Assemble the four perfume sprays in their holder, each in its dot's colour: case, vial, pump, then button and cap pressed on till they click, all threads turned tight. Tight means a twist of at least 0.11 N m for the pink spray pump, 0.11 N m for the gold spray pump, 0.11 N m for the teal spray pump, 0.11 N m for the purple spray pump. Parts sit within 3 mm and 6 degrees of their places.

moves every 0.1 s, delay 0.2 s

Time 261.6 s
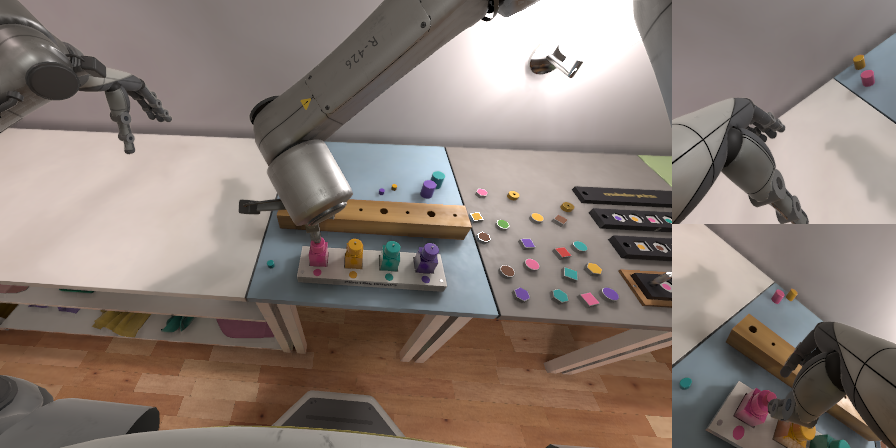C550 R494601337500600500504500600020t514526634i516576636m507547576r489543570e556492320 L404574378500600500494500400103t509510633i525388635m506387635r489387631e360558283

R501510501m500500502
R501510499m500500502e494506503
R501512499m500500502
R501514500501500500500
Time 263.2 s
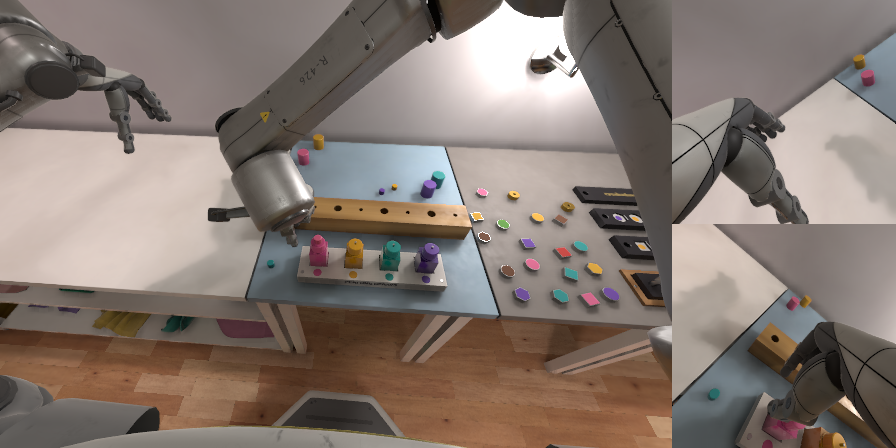C550 R480606336501600500500500600020t514525635i516576636m507547580r489543571e546496322 L404574378500600500494500400103t509510633i525388635m506387635r489387631e360558283

R477530492
R484524494500498501500
R489518496
R495510498
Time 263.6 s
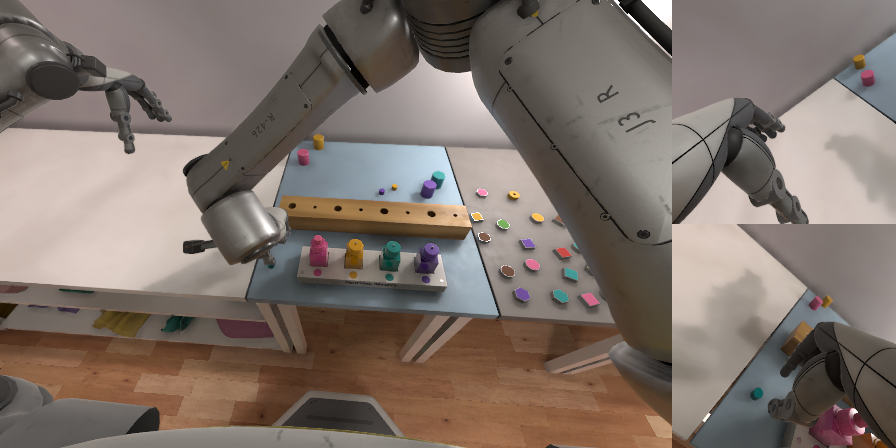C550 R469619333501600499497501600019t515526634i516576636m507547580r489543571e531507322 L404574378500600500494500400103t509510633i525388635m506387635r489387631e360558283

hold
hold
hold
hold
R501506499t500501500i500497500
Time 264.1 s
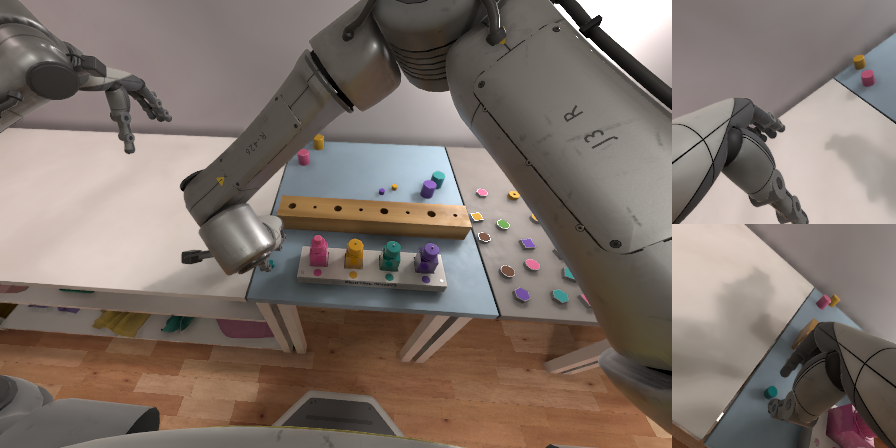C550 R466623332500600499496500600019t515526634i516576636m507547580r489543571e527512322 L404574378500600500494500400103t509510633i525388635m506387635r489387631e360558283

R501513499501500500500t500504500i500494500
R500515499i500493500e496517504
R500511499t501504500i501493500e501517506
R501506499500500500500t501504500i501493500
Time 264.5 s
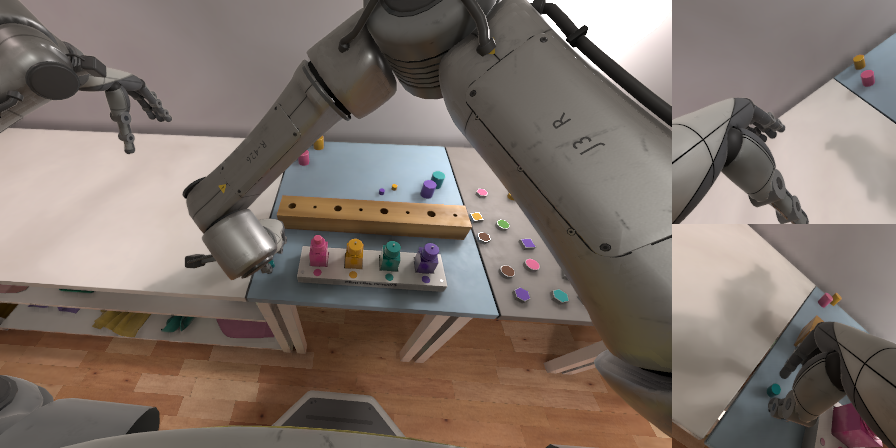C550 R466626332500600500496500600015t515528634i516573636m507547580r489543571e526513322 L404574378500600500494500400103t509510633i525388635m506387635r489387631e360558283

Ri501493500
Rt500504500i500493500
Rt501504500i501493499
R501498499t500501500i500495500
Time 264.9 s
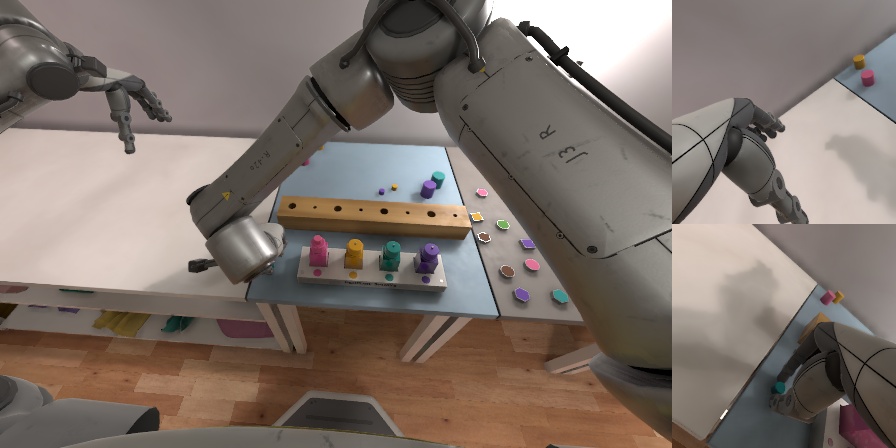C550 R466629332500600500496500600007t516532634i517564636m507547580r489543571e526518324 L404574378500600500494500400103t509510633i525388635m506387635r489387631e360558283

R501491499t500504499i501495498
R501481499t501509497i502491496m500500497r500501498
R502468499t501513496i502489495r500500497
R505458499t501512496m500500496r500500497
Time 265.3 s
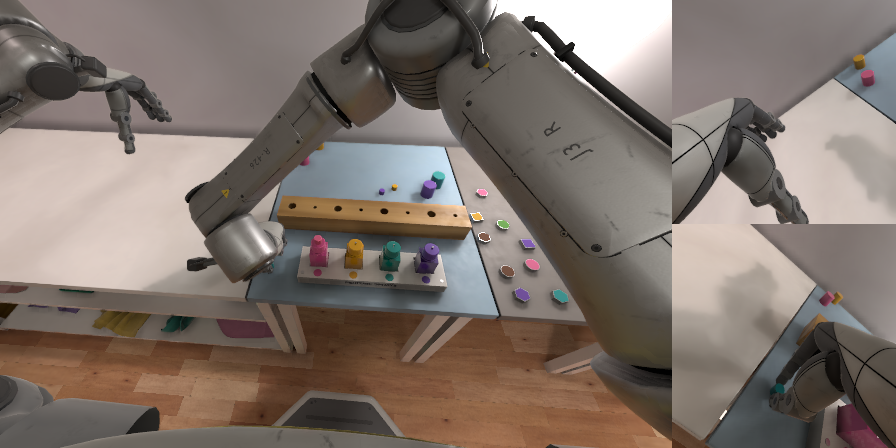C550 R466627332500600500496500600005t516533634i517561636m507547580r489543571e527517324 L404575378500600500494500400103t509510633i525388635m506387635r489387631e360558283

R515453498t501511497m500500497r500500497
R528454499t501511497i502489496m500500497r500500497
R541464498t501511497m500500497r500500497
R551475498t501511497m500500497r500500497
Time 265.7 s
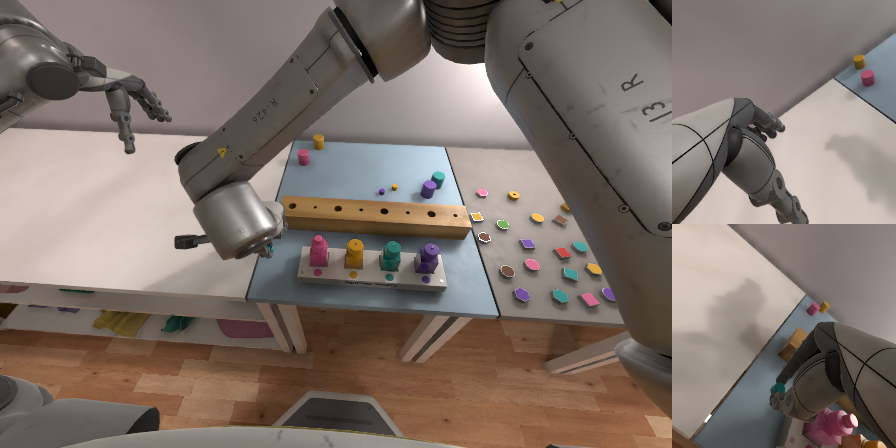C550 R470610332500600501496499600003t516534634i517561635m507547575r489544567e534505322 L404574378500600500494500400103t509510633i525388635m506387635r489387631e360558283

R556483498
R558486497t501511497m500500497r500501497e551482494
R558488497e551483491
R558489497t501511497m500500497r500501498
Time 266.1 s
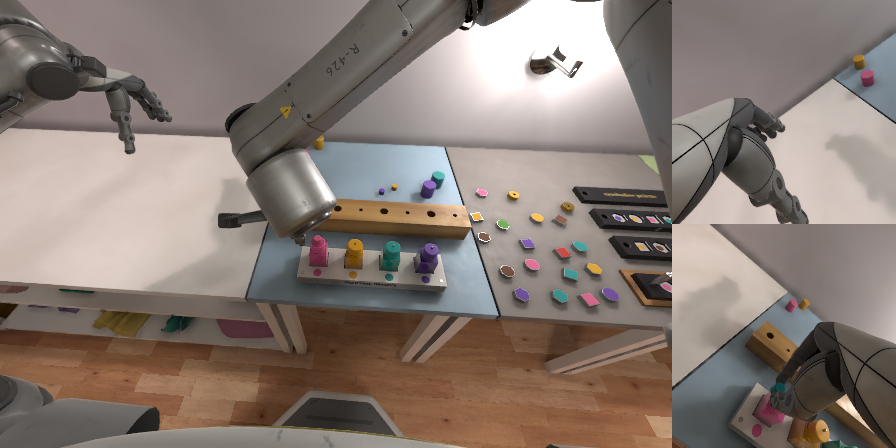C550 R490600332499600500495500600003t516534634i518561635m507547572r489544564e553494321 L404574378500600500494500400103t509510633i525388635m506387635r489387631e360558283

R559491497
R558494497t501511497m500501498r500501499
R554502497e550499487
R548509498e542504490
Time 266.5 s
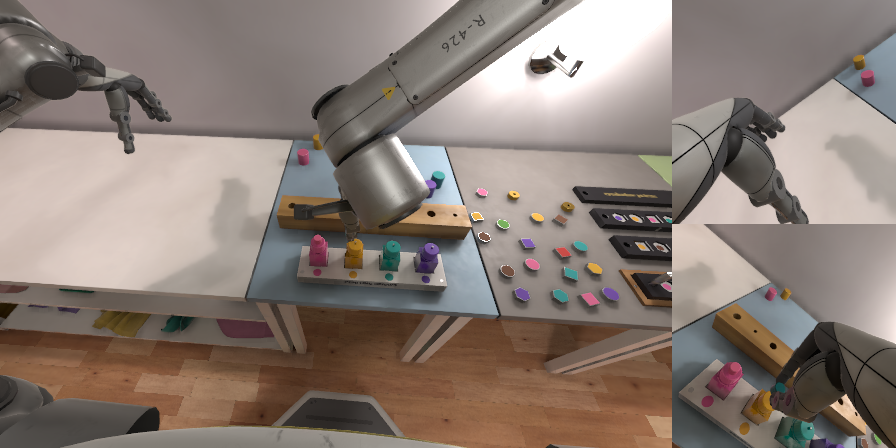C550 R513596331499600500495500600004t516534634i518561635m507547569r489545561e575487317 L404574378500600500494500400103t509510633i525388635m506387635r489387631e359558283

R537512498t501511497r500501499e531508494
R526511498e521509498
R514507499
hold
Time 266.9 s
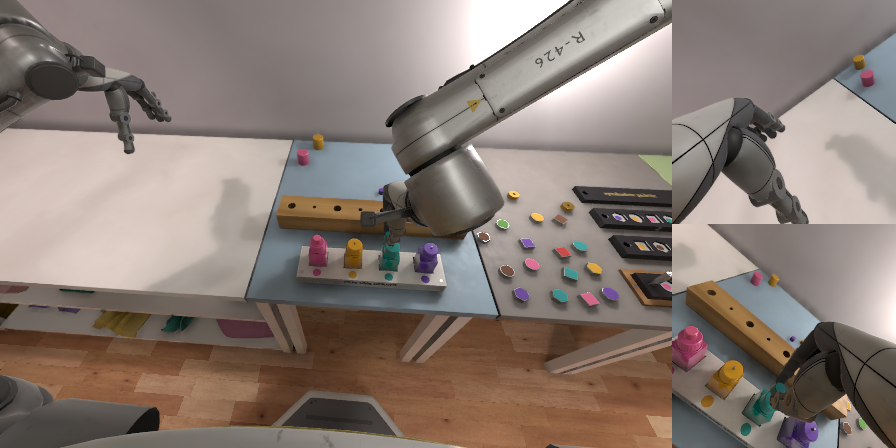C550 R531599331499600500495500600004t516534634i518561635m507548568r489546560e594488313 L404574378500600500494500400103t509510633i525388635m506387635r489387631e359558283

hold
hold
hold
R501505500
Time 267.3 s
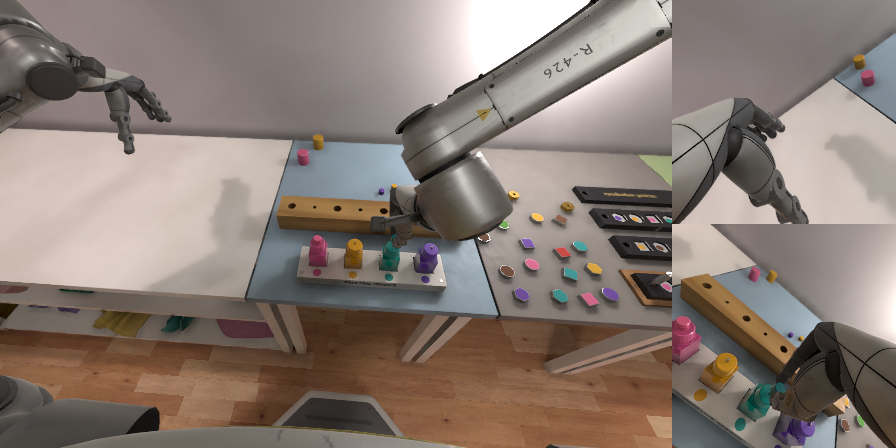C550 R533601331500600500496500600004t516534634i518561635m507548568r489546560e596490313 L404574378500600500494500400103t509510633i525388635m506387635r489387631e359558283

R501510501
R501510501
R500507500
R500506499
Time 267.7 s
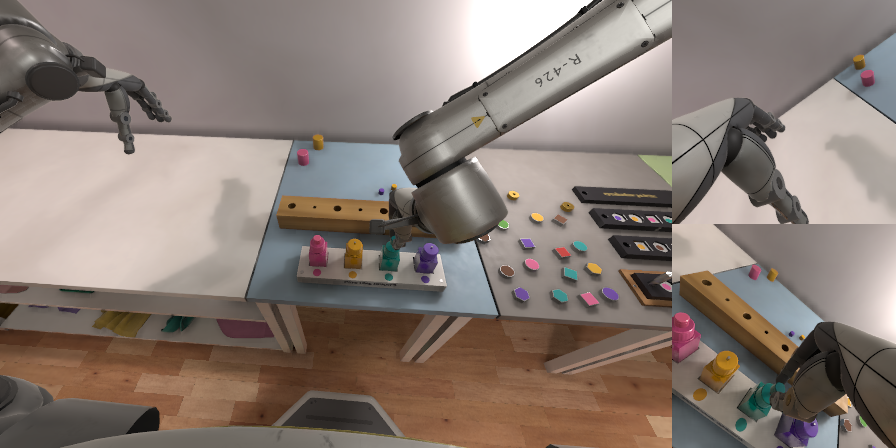C550 R533603332500600500496500600004t516534634i518561635m507548568r489546560e596492314 L404574378500600500494500400103t509510633i525388635m506387635r489387631e359558283

R501505498
hold
R501501499
hold
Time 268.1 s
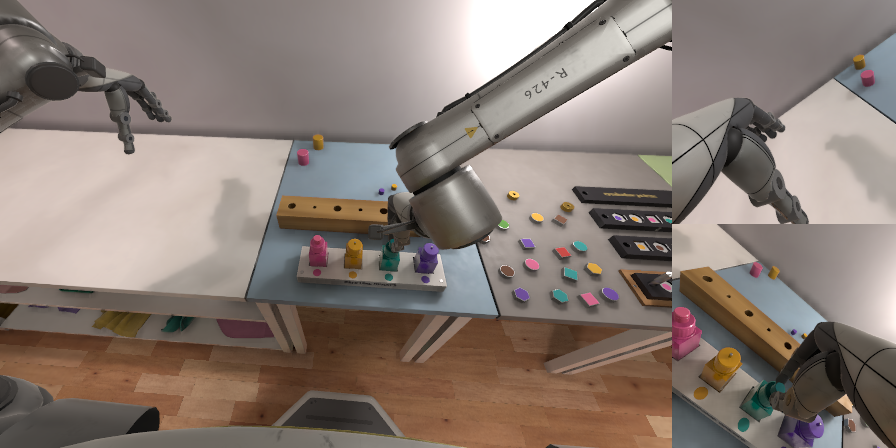C550 R533606332500600500496500600004t516534634i518561635m507548568r489546560e595494316 L404574378500600500494500400103t509510633i525388635m506387635r489387631e359558283

hold
Rt501509498i501492498
R501499499t500503499i500497499
R501499499500499500500t500499500i500500499
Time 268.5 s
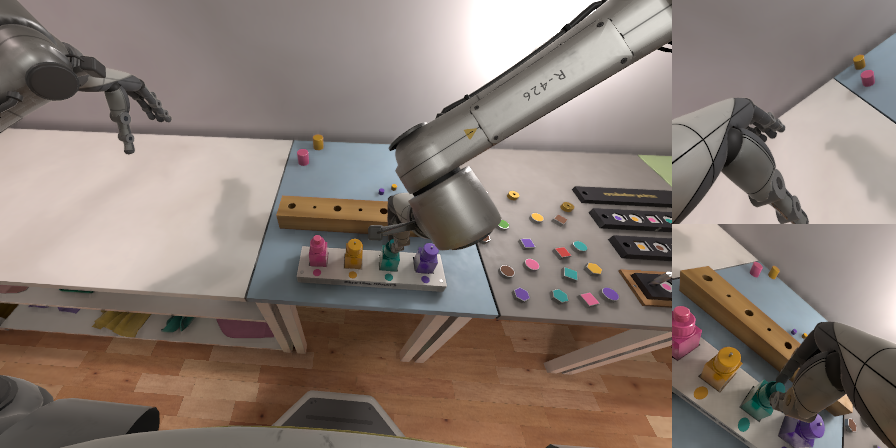C550 R533606332500600500496500600004t516534634i518561635m507548568r489546560e595495316 L404574378500600500494500400103t509510633i525388635m506387635r489387631e359558283

Ri500500499
R501499499500499500500t500499500i500501500
Ri500501500
R501498498500499500500t500497500i500503500
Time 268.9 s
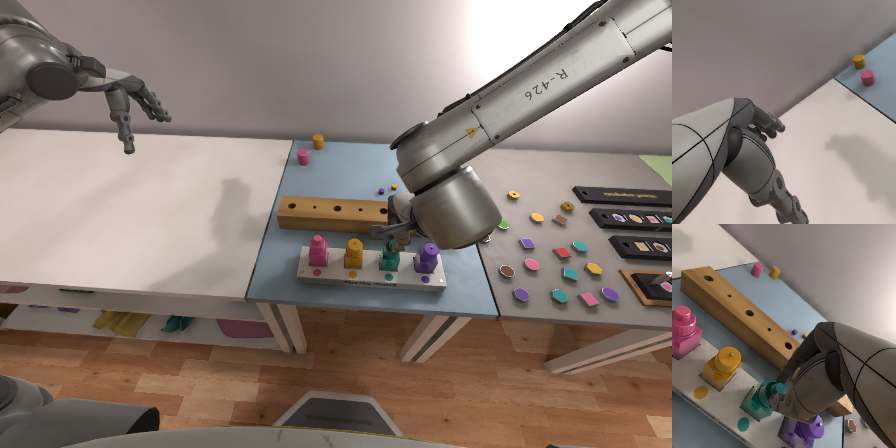C550 R533606332500600500495500600007t516532634i518562635m507548568r489546560e595494316 L404574378500600500494500400103t509510633i525388635m506387635r489387631e359558283

R500496499t499494500i499509500m500499503r500499503
R500491499t499492500i499512500m500500505r500498506
R500487501m500497506r500498508
R501488505t500498500m500499507r500498507
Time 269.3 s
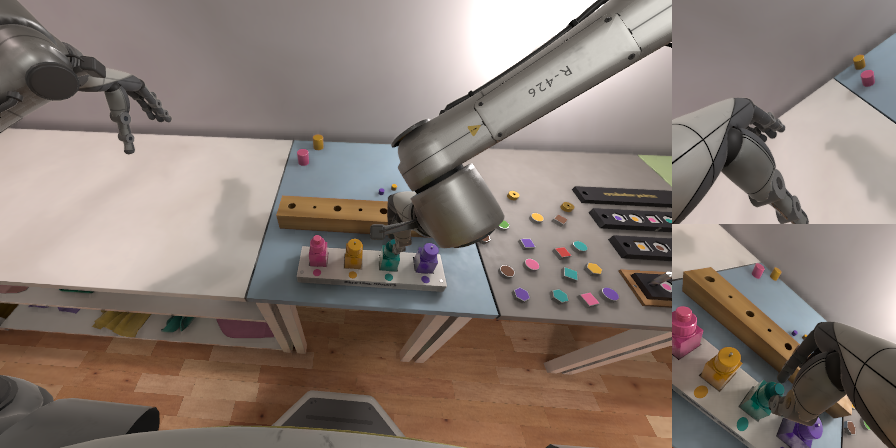C550 R533605332500600500494500600013t515528634i517568635m507548570r489546562e596494315 L404574378500600500494500400103t509510633i525388635m506387635r489387631e359558283

R501493511t500501500m499500506r500499505
R500500513m499501505e499500500
R500505512
R500508507m500500502r500500501
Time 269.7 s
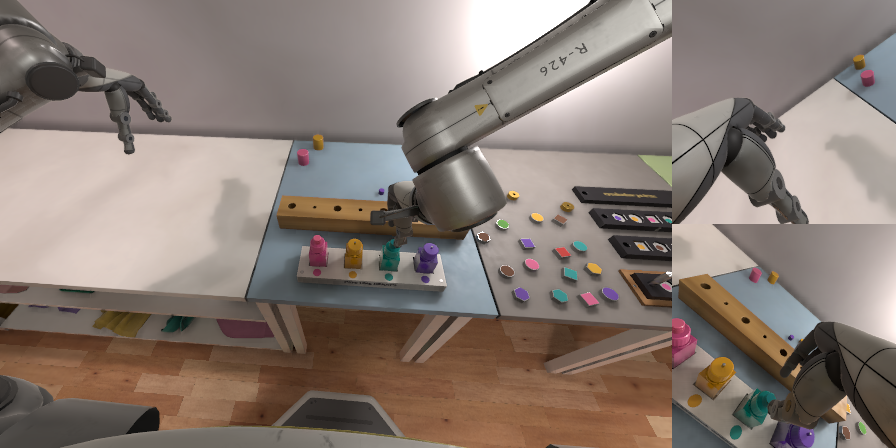C550 R533601335500600500494500600020t514525634i517576635m507547578r489543570e597491313 L404574378500600500494500400103t509510633i525388635m506387635r489387631e359558283

R501510501
R501510499
R501512499
R501514500
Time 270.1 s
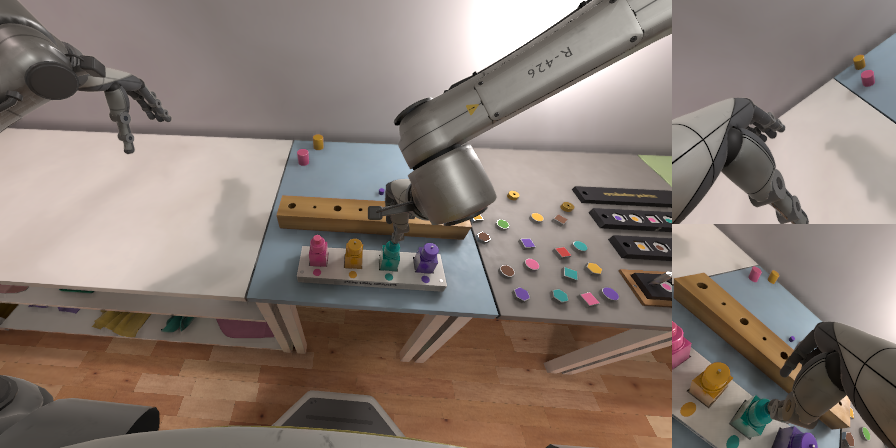C550 R532603338500600499493501600019t515526633i517576635m507547580r489543571e597492314 L404574379500600500494500400103t509510633i525388635m506387635r489387631e359558283

R502515500t500499501
Rt500499502
hold
hold
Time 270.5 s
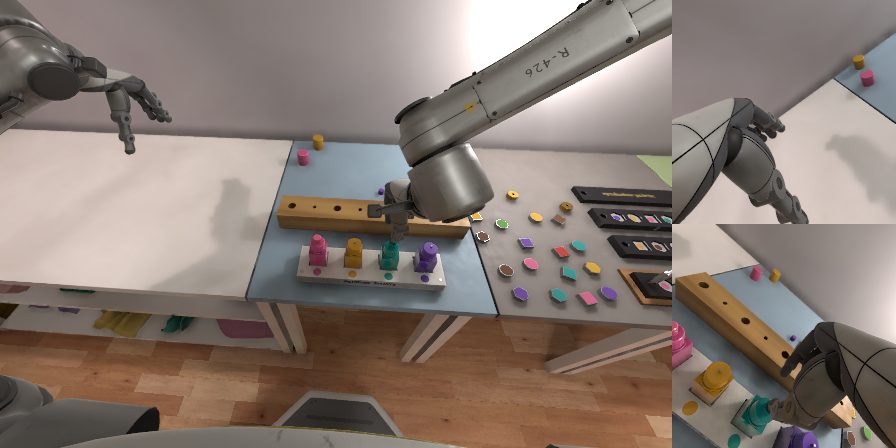C550 R532603339500600498493502600019t515526633i517576635m507547580r489543571e597493315 L404574379500600500494500400103t509510633i525388635m506387635r489387631e359558284

R502506499
R502498502t500499502
R503496517
R504498533e501502501
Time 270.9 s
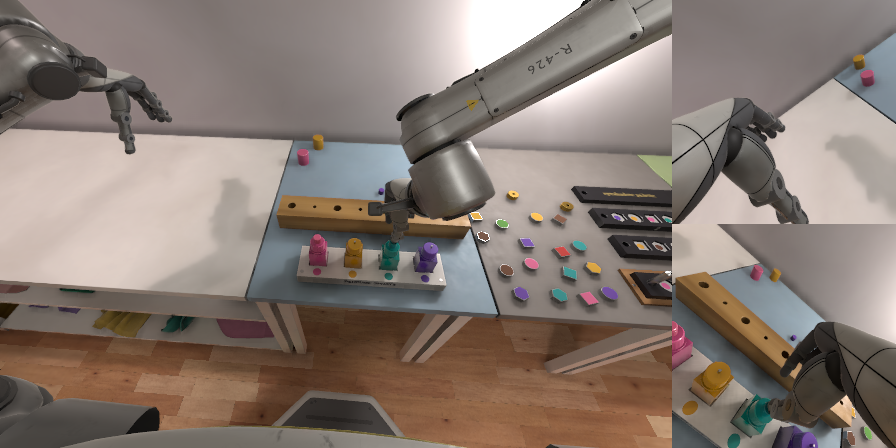C550 R532603338500600498493502600019t514526634i517576635m507547580r489543571e597492314 L404574379500600500494500400103t509510633i525388635m506387635r489387631e359558284

R505504546t500501499e499508506
R505510552e497513511
R506515556501501500500
R506516557
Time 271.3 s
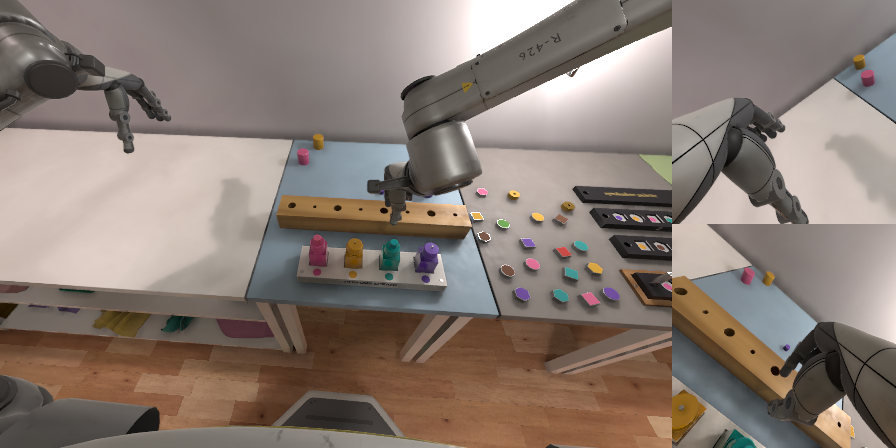C550 R533604353501600499494501600019t514525635i517576635m507547580r489543571e597493314 L404574378500600500494500400103t509510633i525388635m506387635r489387631e359558283

R505518556501501501500
R505520554
R505524549e489530518
R504526543e486531518
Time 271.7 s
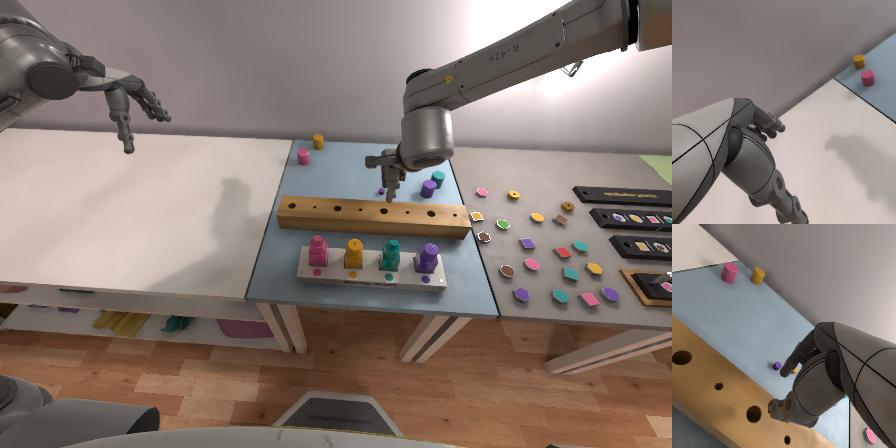C550 R535611376500600499495501600019t514526634i517576635m507547580r489543571e595501320 L404574378500600500494500400103t509510633i525388635m506387635r489387631e359558283

R503523532502501500500
R502518522
R501509511
hold
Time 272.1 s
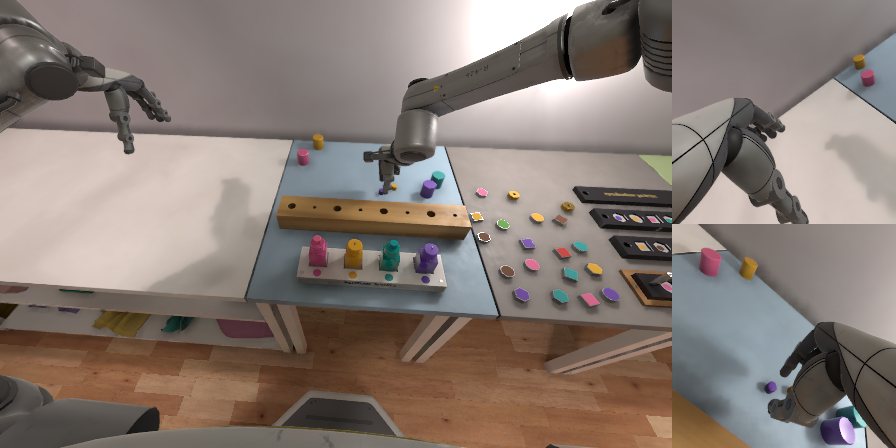C550 R536621392501600499495501600019t514526634i517576635m507547580r489543571e590513326 L404574378500600500494500400103t509510633i525388635m506387635r489387631e359558282

R501499499
hold
R501501499t500502500
R501506499t501505500i500496500
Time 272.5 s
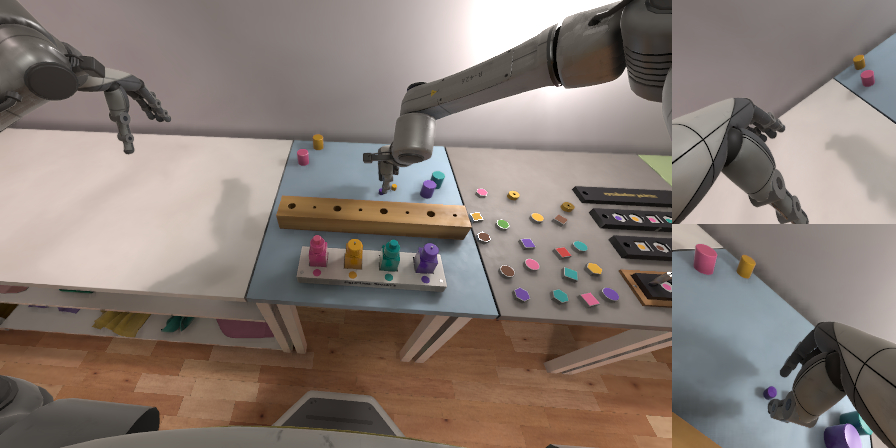C550 R536623394500600500496500600019t514526634i517576635m507547580r489543571e589516328 L404574378500600500494500400103t509510633i525388635m506387635r489387631e359558283

R500512498
R500514498t501505500
R501512499t501504500i500496500
R501506499t500504500i499496500
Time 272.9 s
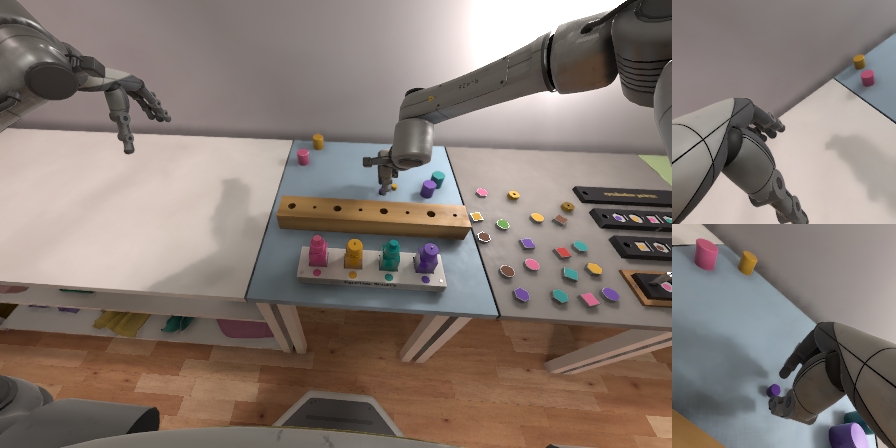C550 R536626394500600500496500600013t515530634i517573635m507547580r489543571e589517328 L404574378500600500494500400103t509510633i525388635m506387635r489387631e359558283

R501502499t501504500
Rt501504500i500496500
Rt501504500i501495500
Rt501504500
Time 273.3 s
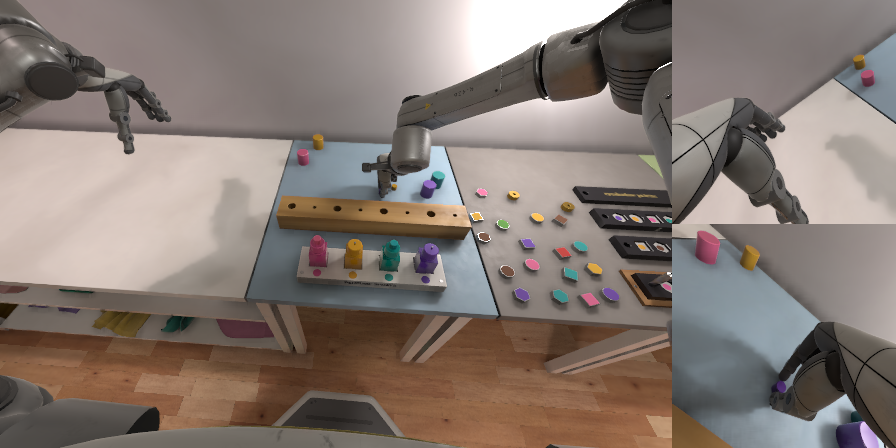C550 R536629394500600500496500600007t516535634i516569635m507547580r489543571e589520329 L404574378500600500494500400103t509510633i525388635m506387635r489387631e359558283

R501498498t500499500i500499500
R501491497t500504499i500496499m500500499r500500499
R502482494t501508497i501492497m500500497r500500497
R504474484t501512496i501489496m500500496
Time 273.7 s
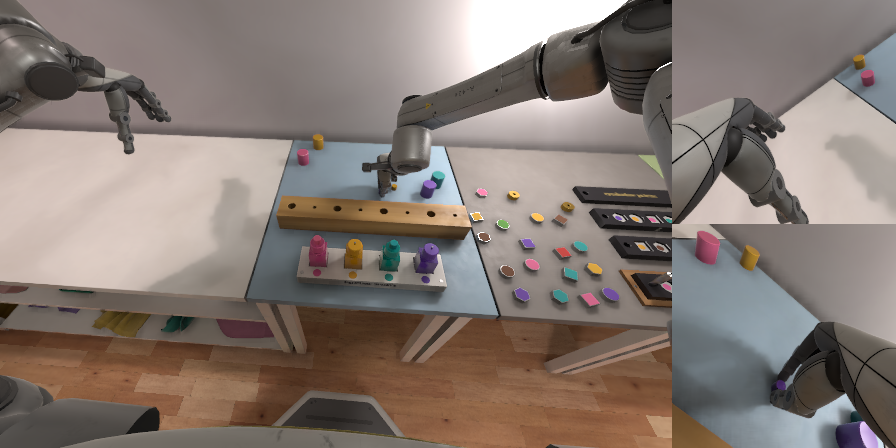C550 R536629394500600500496500600004t516536635i517567636m507547580r489543571e589520329 L404574378500600500494500400103t509510633i525388635m506387635r489387631e359558282

R507470472t501511497r500500497
R510471460t501511497m500500497r500500497
R513474452t501510497m500500497r500500497
R514477447t501510497m500500497r500500497e521473478
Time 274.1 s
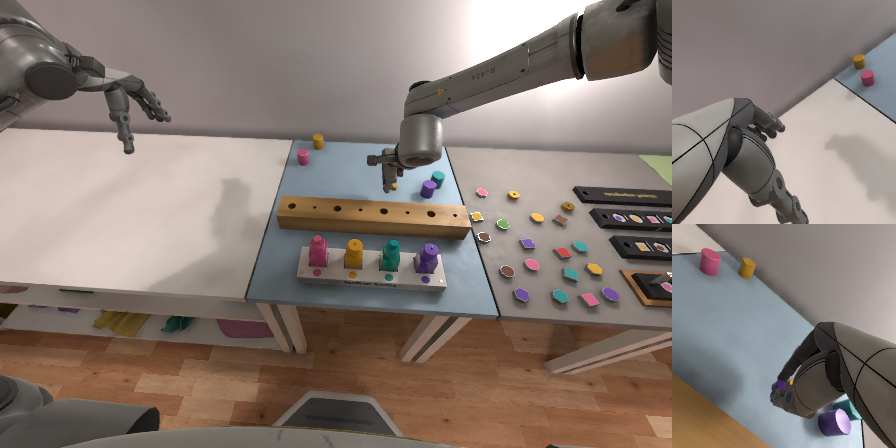C550 R538618386500600501496499600001t517538634i517565635m507547576r489543568e593512325 L404574378500600500494500400103t509510633i525388635m506387635r489387631e359558282

R514478446499500500500t501510497m500500497r500501497e520475477
R513479446t501510497m500500497r500501497e521477476
R513479446t501510497m500500497r500501497e521480476
R513480446t501510497m500500497r500501498e521482475
